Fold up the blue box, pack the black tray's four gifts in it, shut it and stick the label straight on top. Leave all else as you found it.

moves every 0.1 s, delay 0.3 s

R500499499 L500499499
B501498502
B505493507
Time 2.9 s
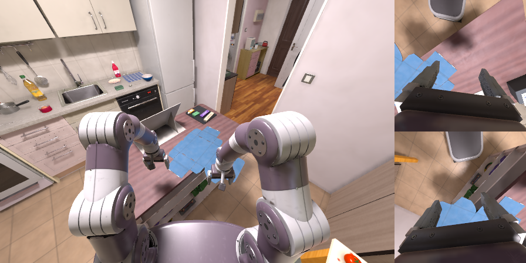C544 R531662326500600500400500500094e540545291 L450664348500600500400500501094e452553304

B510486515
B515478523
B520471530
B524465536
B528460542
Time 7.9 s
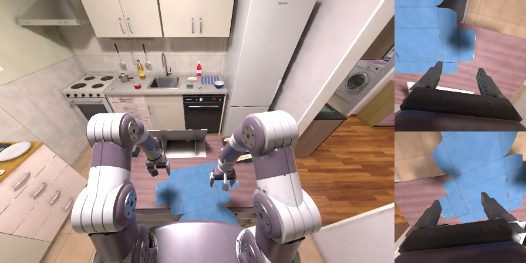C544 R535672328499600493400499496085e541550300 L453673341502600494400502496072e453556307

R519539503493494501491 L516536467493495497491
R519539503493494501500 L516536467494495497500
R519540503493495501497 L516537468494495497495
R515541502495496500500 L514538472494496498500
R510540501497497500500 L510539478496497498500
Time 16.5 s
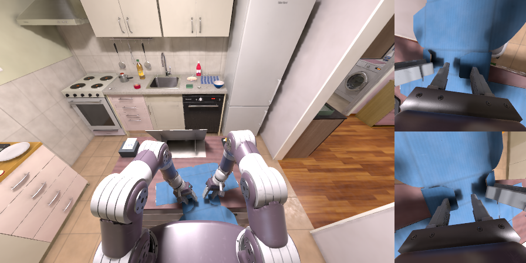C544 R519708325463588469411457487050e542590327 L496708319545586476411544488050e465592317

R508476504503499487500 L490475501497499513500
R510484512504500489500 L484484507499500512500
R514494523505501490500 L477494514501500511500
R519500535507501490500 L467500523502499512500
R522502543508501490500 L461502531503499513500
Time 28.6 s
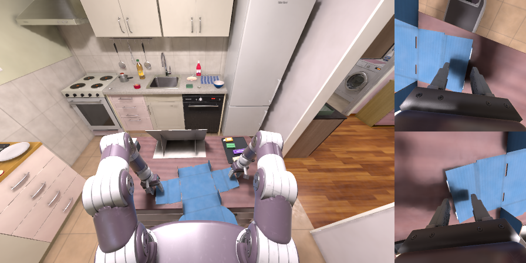C544 R565712359478598495404478481050e569595329 L442712334525596485404522481050e433590323

hold
hold
hold
R495497499 L505498501
R490494498500500500494 L509495502500500500494
R490489497 L509490502
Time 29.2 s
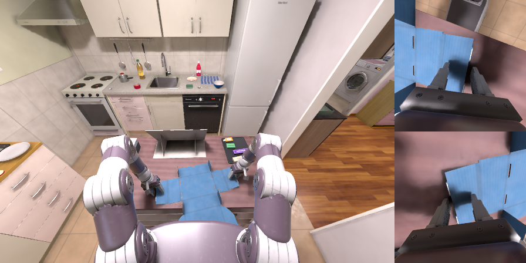C544 R565715359477597495405476481050e569598330 L442714334527595486405524481050e432593323

R491485497500500500487 L508486501500500500487
R491485497500500501500 L509486501
R488490496499500502489 L513490502500500499489
R488491496499500500500 L514491502500500500500
R486495496500500498491 L516495503499500502491
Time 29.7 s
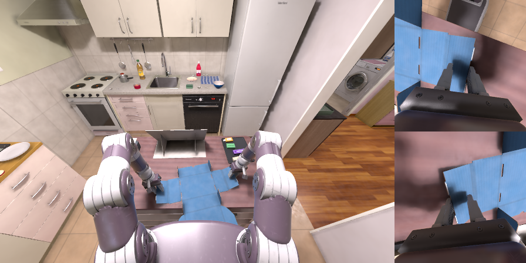C544 R563710360478597496404478481033e567593330 L445710336526596486405523481033e435589324

R487495496501500494500 L516496503498500505500
R487495495502500490496 L515495502498500509495
R487495495503500487500 L513496500497500512500
R488497495503500487500 L511498500497500513500
R492498497502500491500 L507499500498500509500
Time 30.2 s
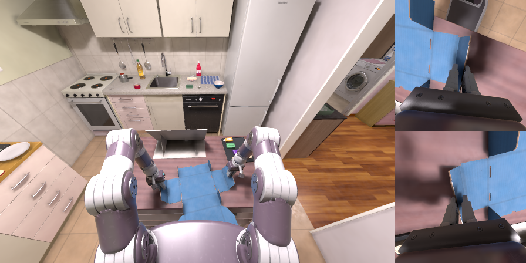C544 R557705358483598496403482481014e561586328 L450705337520597485403517480014e442583323

hold
hold
R500500499500500500490 L500500498500500500490
hold
hold
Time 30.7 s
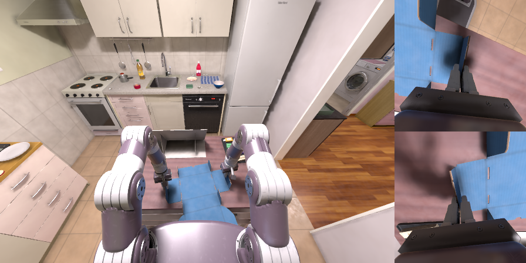C544 R552704357500600500402500480010e551582328 L455704337503598481402500480009e453582325

hold
hold
hold
R500499492500504500500 L498499506500504500500
R500498486500509500500 L495498515500509500500
R499497480500513500500 L492497523500513500500
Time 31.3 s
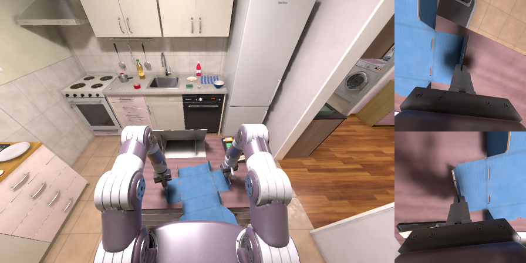C544 R552704357500600500402500480002e551582328 L455704337504598481402500480002e453582325

R499496478500514500500 L491496527500514500500
R497491485500510500500 L496491517500510500500
R496483494 L502483506
R492475498 L509474500501501501500
R486470498 L514470498
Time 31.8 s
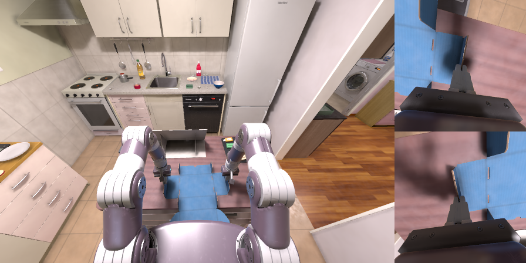C544 R552703350500600500400500497002e551580326 L452703346501598480400501497002e452584327

R479470499 L521470499
R473473499 L527473500
R470479500 L530480500
R471486499 L529487500
R481493499 L518493500
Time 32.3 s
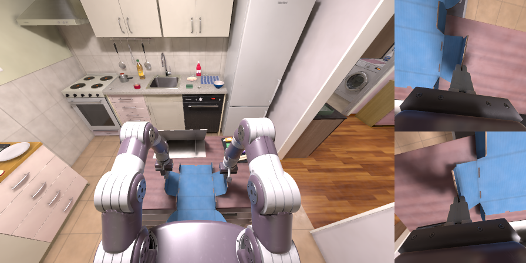C544 R546691348501600501400501500002e546569319 L458690348499598481400499500001e456574322

R493495499500500501540 L506495499501500499540
R501486499500500501540 L498486499506500499540
R504476499500499501540 L496476498510501499540
R501482500500496501525 L499481496508504499527
R495494503500492501500 L504494495504508498521
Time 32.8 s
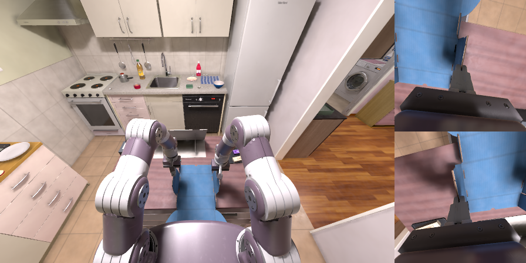C544 R535684348501600500400501500004e539565315 L468684348499598481400499500004e463570319

R489502509499488500500 L509503495503513497500
R486504514500484500500 L511505493502516497504
R485504512500482500500 L512505492503518497500
R485503510500482500500 L513504490503518497503
R485503510500483500500 L513503489503518497500
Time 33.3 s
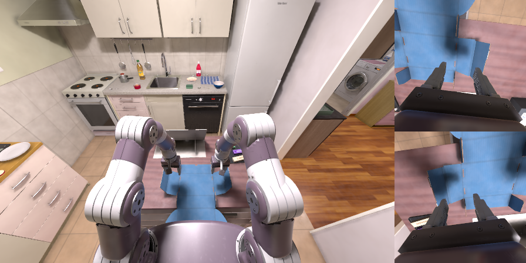C544 R533678351500600500401500489060e539562314 L469678347501600493401502512065e463563313

R485503511501483500500 L512503490503518496503
R485503512501483501500 L512504491503517496500
R485503512500483501500 L512504492503517497504
R485503511500483500500 L513504491503518497500
R486503511501482500500 L513504490503518496503
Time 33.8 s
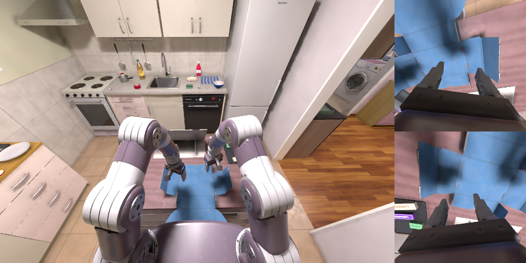C544 R526680358501600500409501458060e534566317 L476681342505600497410506544075e466562311

R485503511501482500500 L513503490503518496500
R485503511500483500500 L513503490503518497503
R485503512500483501500 L512504490503517497500
R485503512501483501500 L512505491503517496503
R487506511501483500500 L511509492502518496500
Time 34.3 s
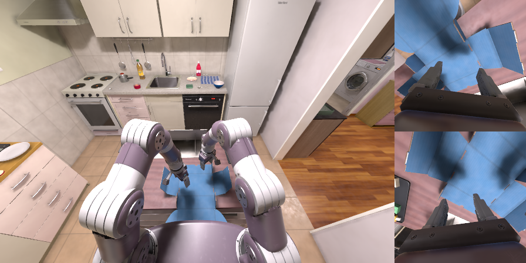C544 R518682364500600500428500430060e530572320 L483683337511599500430508571082e468563308

R489511511500483500500 L509514493502518497500
R491519512499482501500 L506522495503518498500
R494527513499483501500 L504530497504518499500
R498534513498483501500 L502536498504518500500
R499539512498483501500 L501539498503518500500
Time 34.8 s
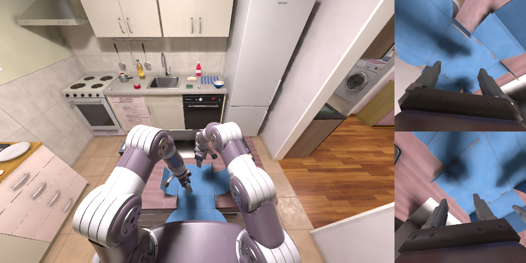C544 R510686371500600499454500411060e526579324 L489688333517599500457508590088e470567307

R500541512498483501500 L500540498503518500500
R501541511498484501500 L500538499504517500500
R501535509499487501500 L500530499503511500500
R501528506499491501500 L500520499
R500518503500495500500 L500513499501501500500
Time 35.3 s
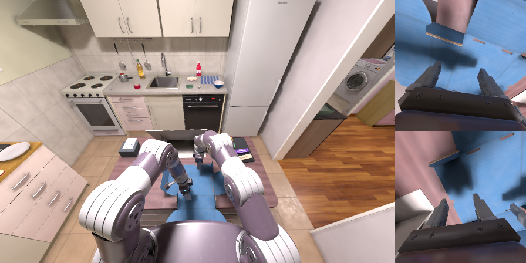C544 R509705378500600494485494401060e524601331 L490708332518598499490503599088e472586310

R500511500501499500500 L500509499
R500505500 L500510499
hold
hold
R503502497
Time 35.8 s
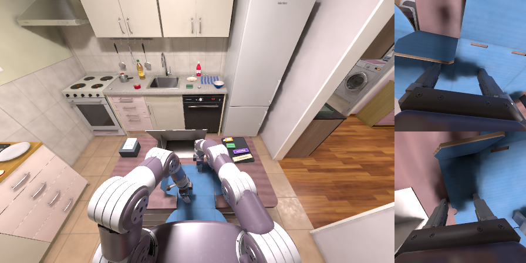C544 R509718382500600493500493400060e525618334 L490717333518598500500500600087e472595311

R504501494499501500500
R505501490
R503501488
R502498491
R501495492
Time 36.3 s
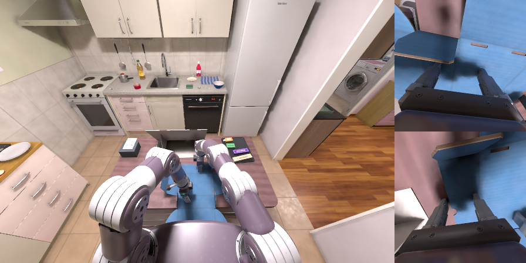C544 R509718381500600494500494400060e525616334 L490717334517598500500500600087e472595312

R502491492
R502488492
R502486490
R502484488
R502483485
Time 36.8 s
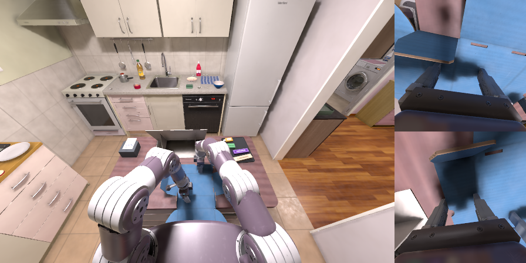C544 R509715379499600495500495400061e525611333 L490717333517599500500500600087e472595311

R502483483
R502485480
R502487479
R502490479
R502494483
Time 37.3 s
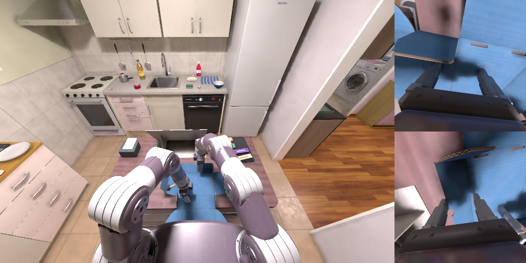C544 R509707376499600495500495400061e525600332 L490717333517598500500500600087e472595311

R502500503499501499500
R501507524500501499500
R501518531
R500527525501500500500
R500529512
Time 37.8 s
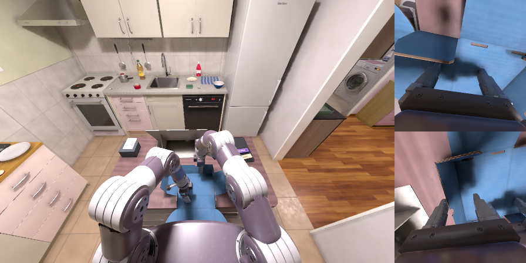C544 R509702372500600495499495400060e525593330 L490717334517598500500500600087e472595312

R500526502
R500515499
hold
hold
hold
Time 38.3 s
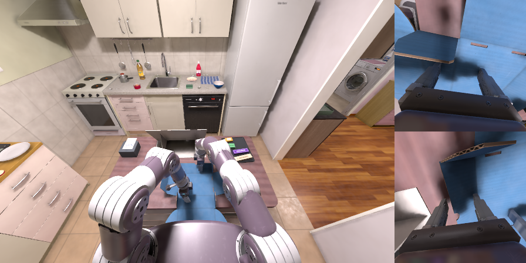C544 R510714381500600495499495400060e525611334 L490717333517599500500500600087e472595312

hold
R499500501
R499501502
hold
hold
hold
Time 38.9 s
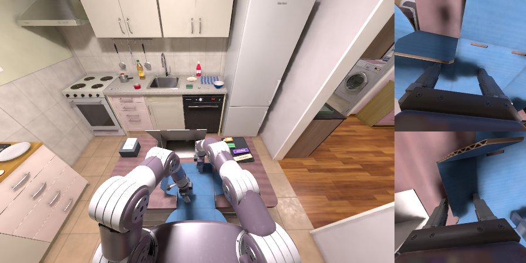C544 R510716381500600496499496400060e525612334 L490717333517599500500500600087e472595312

R499497496498500500500
R499495492496500500490
R499490492
R500486494500500500485
R500484494
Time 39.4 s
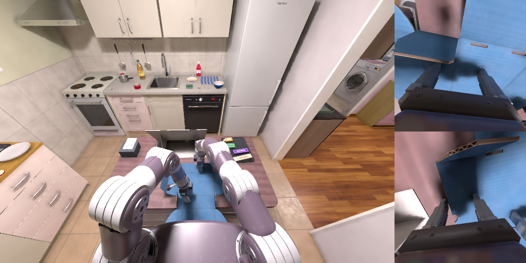C544 R509715380500600494499494400060e525612334 L490717333517599500500500600087e472595312

R500486490500500500487
R500486490
R500489489501500500490
R500491489502500500500
R500494487502500500495
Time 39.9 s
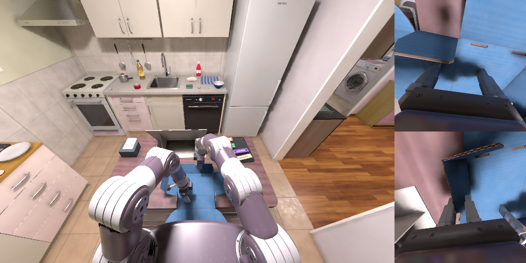C544 R509708377500600494499494400024e525603333 L490717333517599500500500600087e472595312

R500496487503500499500
R501500488504500499500
R500501492
hold
hold
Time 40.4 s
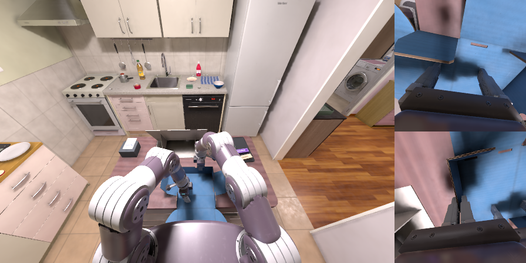C544 R509704371500600499499499400010e524594329 L490717333517599500500500600087e472595312

R500502499499500500490
hold
hold
hold
hold
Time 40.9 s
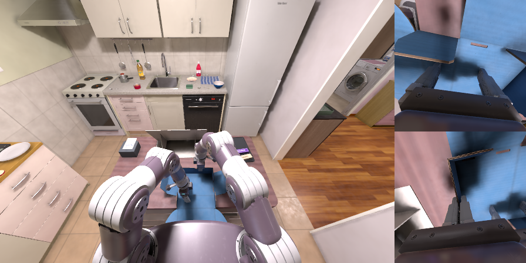C544 R509704370500600500499500400002e523592329 L490717333517599500500500600087e472595312

hold
L498502497499500500500
L496495494497500501500
L491490488492500503500
R501501499 L488486484488500504503
Re500502500 L487486480487500503500e497487517
Re500503499 L487487480488500500500e491490511
L485491484491500497500
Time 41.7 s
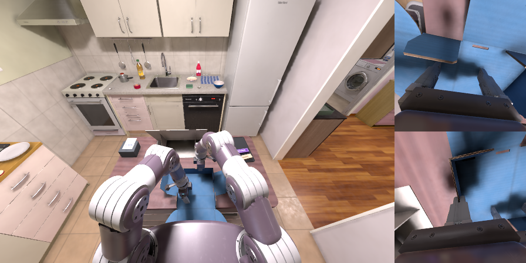C544 R509704369500600499500499400002e524592328 L488715330515599494500506600088e472592313

L482494489495500496500
L478497494498500497500
L476499498499500499491
L484501500
L495500503
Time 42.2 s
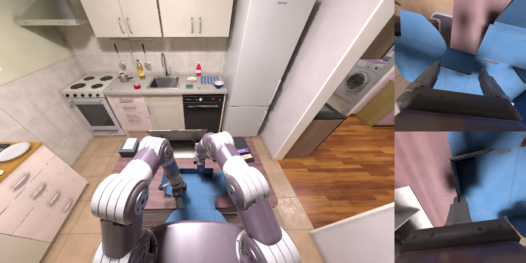C544 R509705369500600499499499400002e524593327 L480710322516596477501523597091e466587317

L500496506502500501500
L501491509504500501500
L501487512505500500500
L500486515505500500500
L500485518506500500500
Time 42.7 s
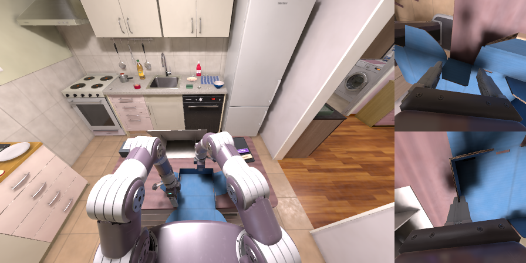C544 R510705369500600500499500400002e524593327 L473709323517596476501524597082e461587318

L501486521506500500500
L501489520506500500500
L501491521506500500500
L500493521506499500500
L500496521505499500500
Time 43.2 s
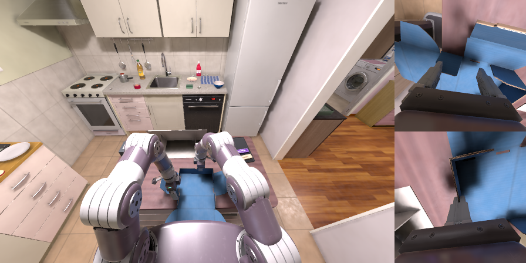C544 R510705369500600500499500400002e524593327 L473702331518597485501515599082e460581315

L500499521505500500500
L501501520505500500500
L501503518505500500500
L501504515504500501486
L501505508
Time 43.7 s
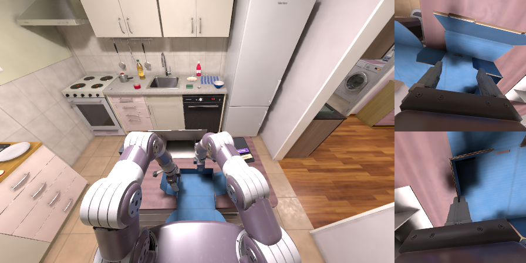C544 R510705369500600499499499400002e524593327 L473699343518598495501505600082e460580316

L503504502501500500492
L503505500
hold
L501505497
L500506497499500500484
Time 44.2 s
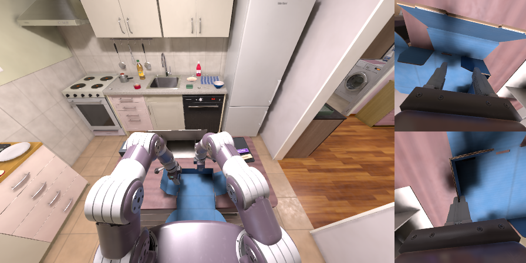C544 R510705369500600500499500400002e524593328 L474701350517598500500500600060e460583318

hold
L500506496
hold
hold
L500494495
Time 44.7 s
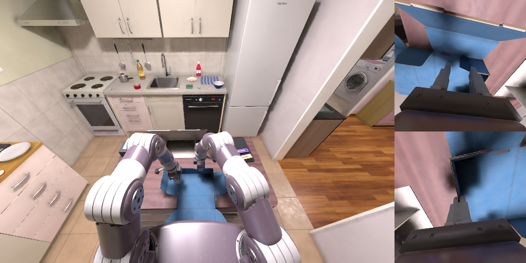C544 R509705369500600500500500400002e524593328 L474702351518598502500498600044e460583318

L501483491497500500519
L501482474492500500500
L501487453487501500535
L501493442485501500500
L502499442484500500504
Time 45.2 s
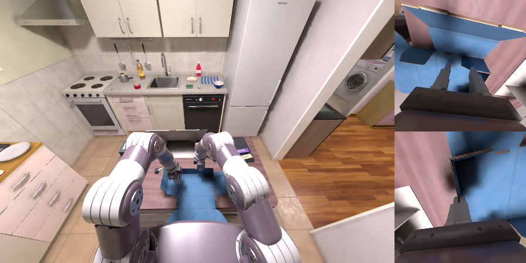C544 R510705369500600499500499400002e524593327 L474699349518598500500500600049e460580316

L501509458488500500500
L500518476493500500500
L500525489
L500528496
L500524498
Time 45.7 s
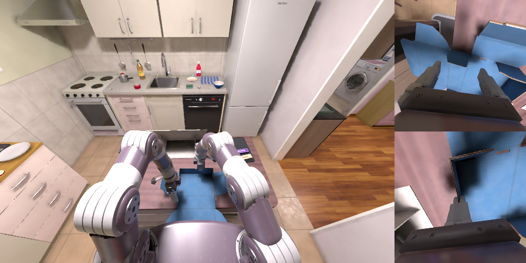C544 R510705369500600500499500400002e524593328 L474697324517596478501522597088e461577313

L500518499
L500509499
L500503499
hold
hold
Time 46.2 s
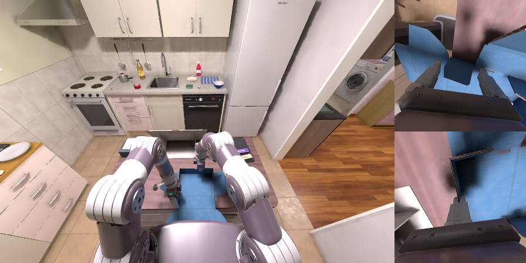C544 R510705369500600499499499400002e524593327 L474710321517595475501525597088e461588317

hold
hold
L500501502500500500494
L500502504
L500499505501500500500
L500495507503500500500
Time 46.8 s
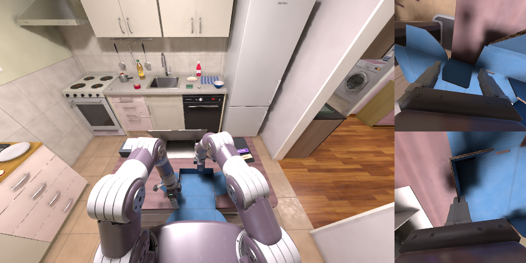C544 R510705369500600499500499400002e524593327 L474711322517595475501525597084e461589318

L500491509504500500500
L500488511504500500500
L500486513505500500500
L500485514505500500500
L501485517506499500500
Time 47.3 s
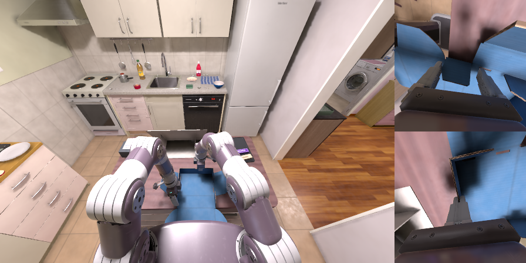C544 R510705369500600500499500400002e524593328 L474709325517596477501523597083e461587318

L500487519506499500500
L500493511504500500500
R500501498
hold
L500499499
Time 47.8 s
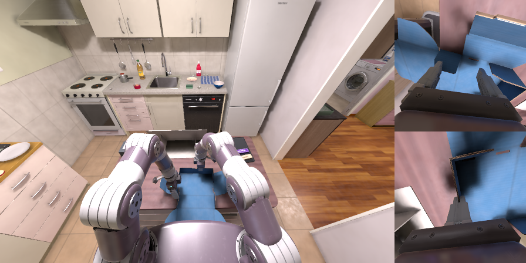C544 R510705369500600500498500400002e524593327 L474702333518597486500514599082e461581315

hold
hold
hold
hold
hold
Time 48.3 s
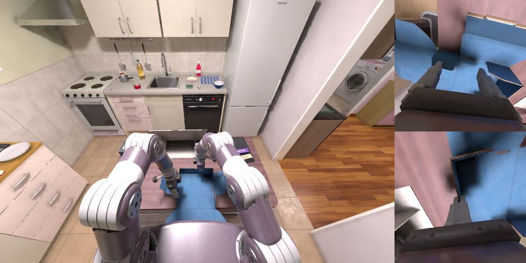C544 R509705369500600500499500400002e524593327 L474702333518597487501514599082e461581315

L501500499
hold
hold
R500501499501500501504 L499495492497501500503
L499491483494501500506
L500499475493501500500
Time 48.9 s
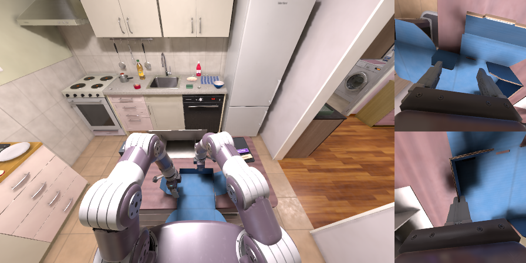C544 R509705369501600500499500400002e524593327 L474702333518597486501514599082e461581315

L500512472493500500500
L500521480
L500524493499500500496
L500520501
L500512506
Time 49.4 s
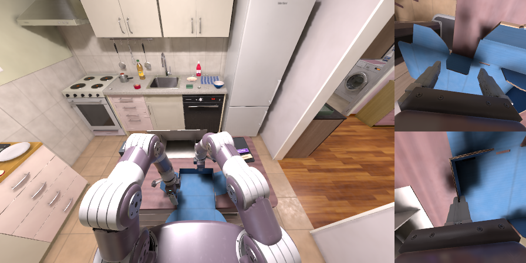C544 R509705369500600500499500400003e524593327 L473703323518595476501524597088e461581315

L500503508
L501498510502500501497
L501497512503500501500
L500498512504500500500
L500499511
